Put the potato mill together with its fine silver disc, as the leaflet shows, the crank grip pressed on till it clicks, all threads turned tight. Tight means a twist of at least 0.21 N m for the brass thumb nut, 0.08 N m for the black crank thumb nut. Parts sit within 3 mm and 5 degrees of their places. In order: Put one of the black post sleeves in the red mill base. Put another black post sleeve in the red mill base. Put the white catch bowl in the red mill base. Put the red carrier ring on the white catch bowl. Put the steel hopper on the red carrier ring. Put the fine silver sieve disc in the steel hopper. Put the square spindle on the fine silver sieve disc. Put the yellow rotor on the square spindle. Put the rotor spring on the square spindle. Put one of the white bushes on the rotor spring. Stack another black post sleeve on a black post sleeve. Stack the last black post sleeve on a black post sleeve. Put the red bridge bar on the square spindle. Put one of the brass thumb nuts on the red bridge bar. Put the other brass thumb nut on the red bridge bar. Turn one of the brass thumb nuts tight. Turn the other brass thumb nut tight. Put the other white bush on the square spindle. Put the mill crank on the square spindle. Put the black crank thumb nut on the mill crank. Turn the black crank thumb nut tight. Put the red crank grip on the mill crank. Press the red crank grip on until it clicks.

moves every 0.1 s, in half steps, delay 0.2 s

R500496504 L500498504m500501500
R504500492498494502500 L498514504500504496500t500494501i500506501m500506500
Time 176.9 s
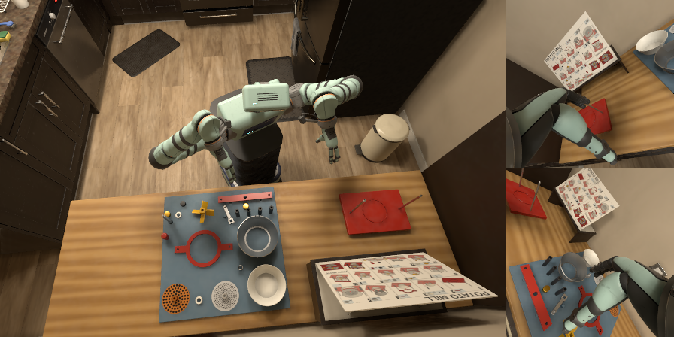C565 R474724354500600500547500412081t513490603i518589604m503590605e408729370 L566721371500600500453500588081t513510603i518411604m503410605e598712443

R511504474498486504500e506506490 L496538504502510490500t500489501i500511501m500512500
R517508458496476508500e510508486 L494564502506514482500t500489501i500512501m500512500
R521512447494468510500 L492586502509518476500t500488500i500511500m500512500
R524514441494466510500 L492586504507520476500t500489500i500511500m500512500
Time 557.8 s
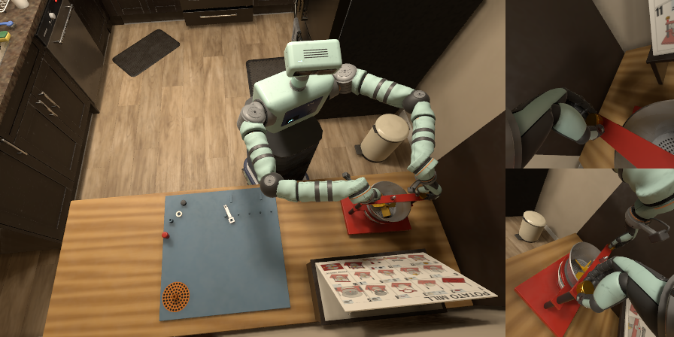C565 R607749333499600500600501496018t514526603i521556605m503557605e512719339 L663748337500600501416500553018t516476604i518445605m503444605e661711425

R498496500500604500500t502509497i497492497m501498499 L502496502500600502500t496492498i499506498m501503499
R496496500500606500500t501505499i498494499m501499500 L502496502500602500500t495494498i500504499m500502499
R496498500500606500500t500503499i499495499 L502496500498602500500t495496499i500503499
R496498500498606500500 L502496500500600502500t495497499m500501500
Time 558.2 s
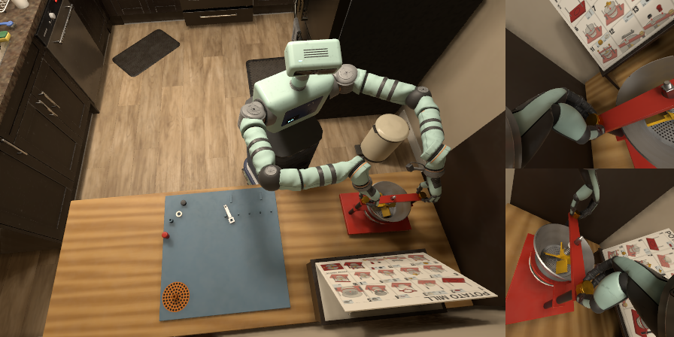C565 R607749333500600501568501427020t514525604i519558605m503557605e518705343 L663748337500600501476499597020t515477604i518445605m504444605e666719432

R496496500498598500500t499507498i499492498m500498499 L502496500500600502500t496497499i500502499
R496496500500560500500t499513496i499489497m500496499 L498498498500592502500t497498499m500500501
R494496500500522500500t500520493i499486495m500494498 L496498498500580500500t499499500i500503500
Rt502521492i499486495 L492496500500564500500t500498500i499505499m500500499
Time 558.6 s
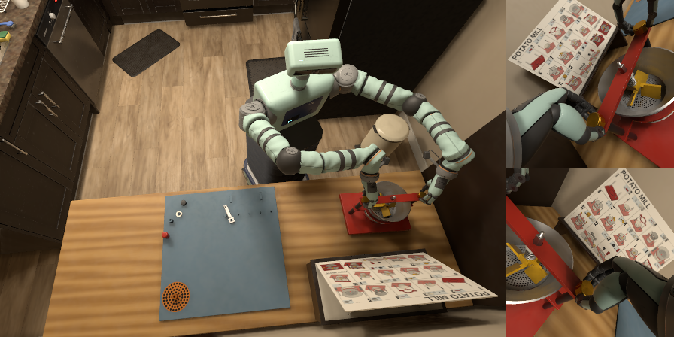C565 R607749333500600500502500400021t514523604i518557605m503557604e532696353 L664748337500600500550500587021t512478604i518443605m504445605e661723422

Rt502523492i499485495m500494498 L490496504500534500500t501495499i499507499m500501499
Rt502522493i498486496 Lt501496499i500505499
Rt500520494i498488497m500496499
Rt500516495i498490497m501497499 Lt501498499i500504499
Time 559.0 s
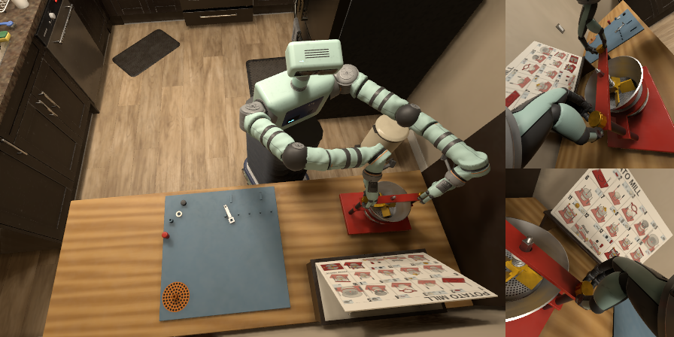C565 R607749333500600500497500400020t514523604i519555605m503555604e533695353 L664748336499600500578501562021t511478604i517444605m504445605e652720412

R492496500500498500500t500509498i499494499m500498500 Lt501499500i500503499
R492496500500496500500t500502500i500498500m500499500 L492496506500496498500t500499500i500501500
R494496502500492500500t500499500i501500500m500501500 L494496506500490498500t500501500i500499500m500499500
R494498502502482500500i501501499 L494496504500482500500t500501500i500498500m500498500
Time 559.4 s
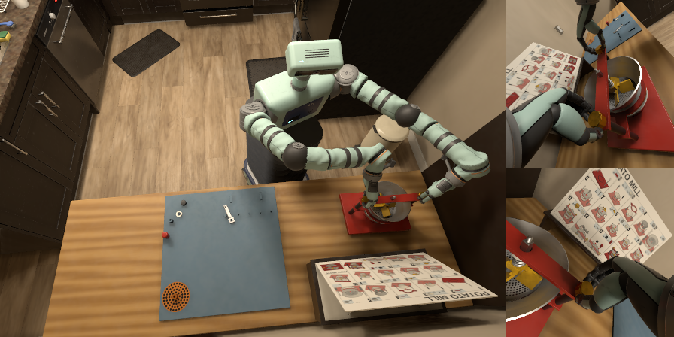C565 R607748333500600499498499400022t515522604i518556606m503555605e532695353 L664748337500600500578500563022t511479604i518443605m504446605e653720413

R494498502502462498500t499499499i500502499m500503499 L496496504500464500500t501502500i500498500m500497500
R496498502502430498500t499498500i500502500m500503500 L496496504500432500500t501502500i500497500m500496500e552512565
R498498502502404500500t499496500i499505500m500505500 L496496504500408500500t501504500i500496500m500495500
R498496502500394500500t499496500m500504501 L496498504500400500500t501503500m500496500
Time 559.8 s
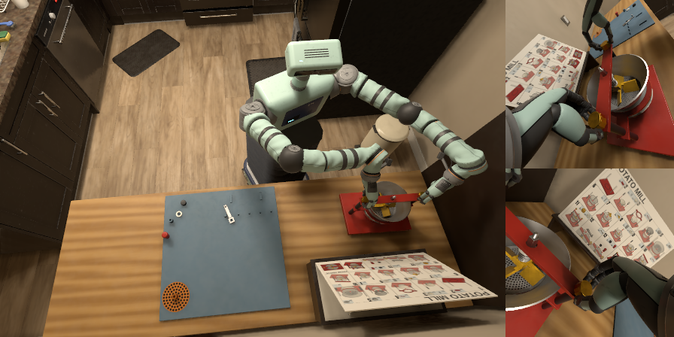C565 R607749333500600500519500402025t514520604i519558605m503557604e525699348 L664748337501600500562499578025t511480604i518441606m504443605e661723423

R498498500500394498500 L496498502498400500500m500497501
R498498498502394498500t499499500i499500500 L496496500498400502500
R498496498502394498500m500501500 L496496500498398502500
R498496500500394496500 L498498502500398500500m500499500
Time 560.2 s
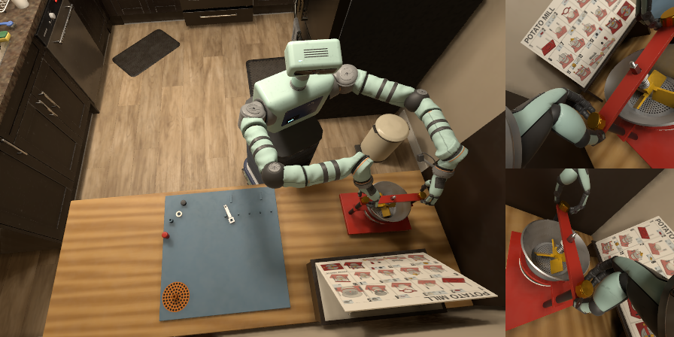C565 R607749333498600500583501444033t514516604i518563605m503561605e513713340 L664748337501600501492499600032t512483604i518437606m503439605e666717432

R498496500500394498500 L498496502500398500500
R500496500502394498500 L498494502500398500500
R500496502502394498500 L498496502500398500500
R500498504500396498500 L498496502500398498500
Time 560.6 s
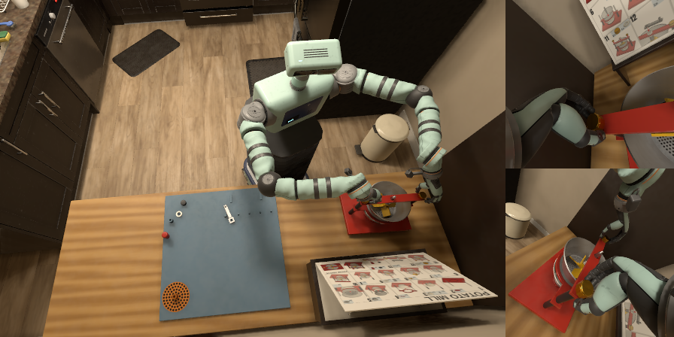C565 R607748333499600500598501520033t513516604i517562605m503562605e518723340 L664748337499600500424500565033t512483604i518437606m503438605e660710425

R500498504498412498500 L498496502502398498500
R498496506498452500500 L496496502502398500500
L494494502500414500500
R494496502 L492494504500454498500t501500500
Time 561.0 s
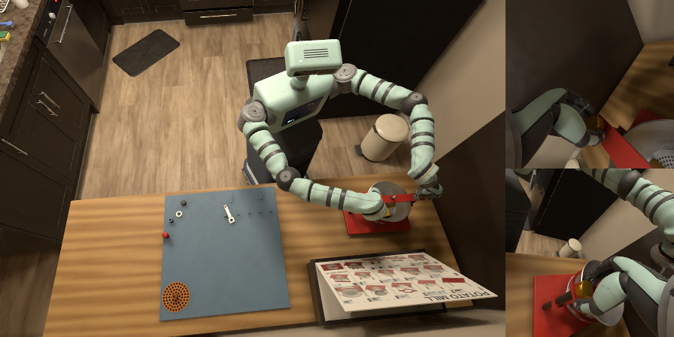C565 R608749333501600501562499578033t513516604i517562605m503562605e534722347 L664749337500600500400500494033t512484604i518437606m503437605e644706409

L492496504
hold
hold
hold
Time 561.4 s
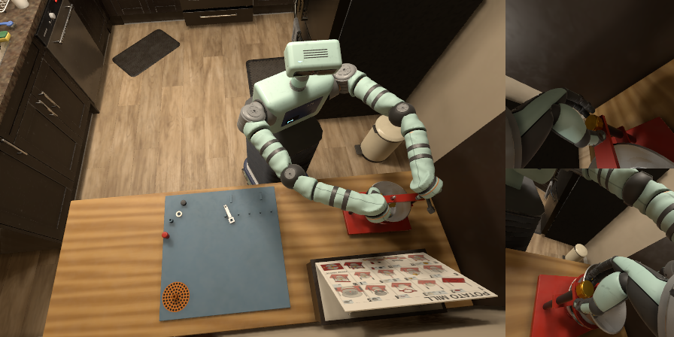C565 R607748333500600500561500579033t513516604i517562605m503562605e534722347 L664748336501600500407500464034t513484604i518437606m503437605e637707404

R498498502500502500500t500501500i500499500m500499500 L496498504500502500500t500499500i500503500m500502500
R496498502500506500500t500505500i500496500m500495500 L496498504500506500500t500496500i500506500m500505500
R496496504500514500500 L498496504500514500500i500506500m500505500
R496496504500528500500i500496500m500496500 L498496504500528500500t500496500m500504500
